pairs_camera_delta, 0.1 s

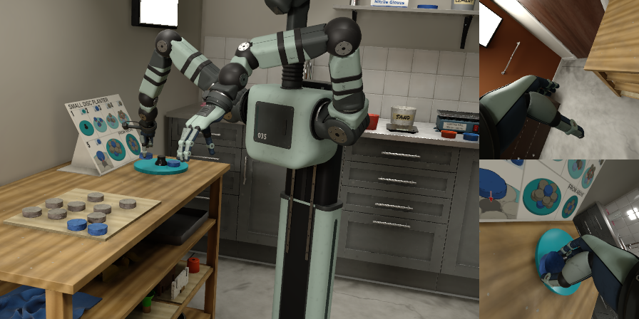R -370 -24 2038, -4 97 22, -17 -22 96, 30, tips 14 10 105, 12 68 105, 5 37 53, -8 36 47. L -100 -14 1218, -6 97 23, 68 -13 72, 81, tips 13 10 103, 18 -89 104, 3 -89 105, -11 -90 102. Base. Camera 549, 6 -97 -23

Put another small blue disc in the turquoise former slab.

R: position x=+2 y=-9 z=+41 rotation rx=+0.2 ry=+2.4 rz=+0.8 grip=-15 thumb thumb_x=+1 thumb_y=+18 thumb_z=-2 index index_x=+2 index_y=-18 index_z=-3 middle middle_x=+0 middle_y=+0 middle_z=+0 ring ring_x=+0 ring_y=+0 ring_z=+0 | L: position x=+0 y=+0 z=+0 rotation rx=+0.0 ry=+0.0 rz=+0.1 | base forward=+0 left=+0 turn_left=+0.0
